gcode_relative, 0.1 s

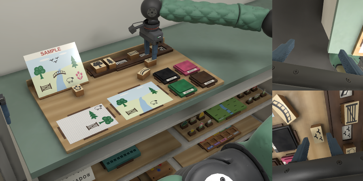R 823 -20 75, 1 0 -100, 99 14 1, 44. L 553 646 149, 0 0 -100, 0 -100 0, 110. Base. Camera -177 513 719, 73 -33 -60, -42 -91 -1

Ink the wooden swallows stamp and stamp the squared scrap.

T1 G91 G1 X0.2 Y0.3 Z-8.7
